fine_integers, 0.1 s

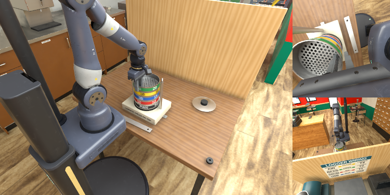R 319 -50 206, -1 0 -100, -100 -3 1, 22. Base. Camera -257 -542 758, 61 47 -63, 60 -80 -1
31919,-4987,20599,22579,-21803,-135,2226,0,0,0

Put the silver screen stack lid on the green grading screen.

31964,-4957,22120,22578,-21802,-138,6226,8,-20,1
